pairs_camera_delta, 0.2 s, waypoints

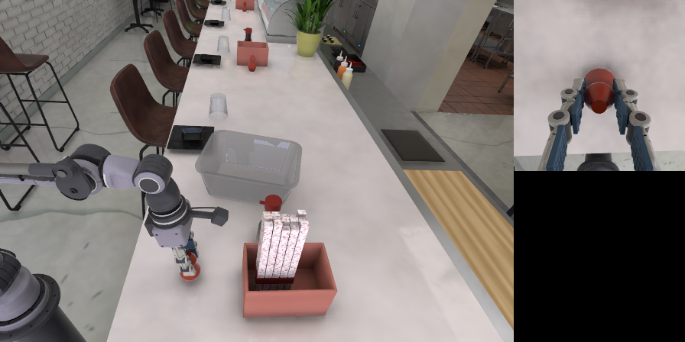R -139 185 605, 9 76 65, -1 65 -76, 30. Camera 1670, 8 -76 -64

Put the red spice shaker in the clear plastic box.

position x=+2 y=-19 z=-1 rotation rx=+0.0 ry=+0.0 rz=-0.4 grip=-3
